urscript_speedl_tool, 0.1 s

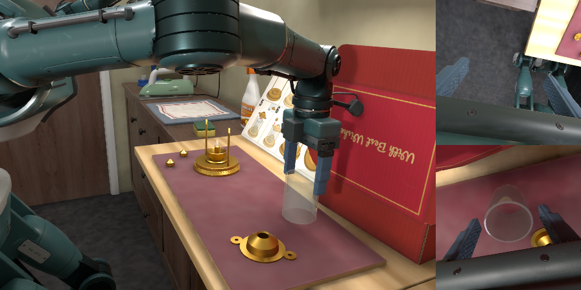R 166 272 596, -1 100 -1, 38 -1 -93, 85. L -227 84 1092, 0 100 0, 37 0 -93, 110. Base. Camera 363, 1 33 94, 100 -2 0

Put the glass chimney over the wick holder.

speedl(in_tool([0.001, 0.000, 0.034, 0.00, 0.00, 0.00]), a=5) # right
rq_move(57) # right
speedl(in_tool([0.000, 0.000, 0.000, 0.00, 0.00, 0.00]), a=5) # left
rq_move(0) # left
set_base([0.000, 0.000, 0.00])
